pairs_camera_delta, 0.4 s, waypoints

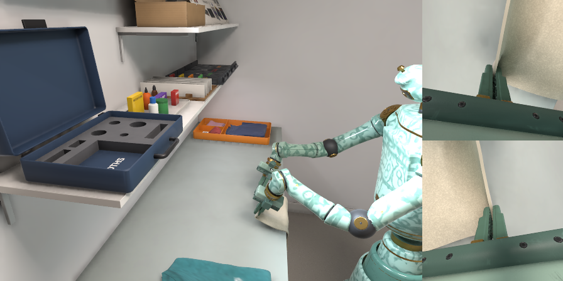R 232 229 1403, -46 88 5, -88 -47 1, 4. L 194 296 1225, -35 71 61, 89 46 -2, 3. Base. Camera 1606, 0 -92 -38

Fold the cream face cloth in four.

R: position x=-27 y=-2 z=+6 rotation rx=+0.1 ry=-0.1 rz=+0.8 grip=+2 | L: position x=-26 y=-2 z=+6 rotation rx=+0.2 ry=-0.6 rz=+0.6
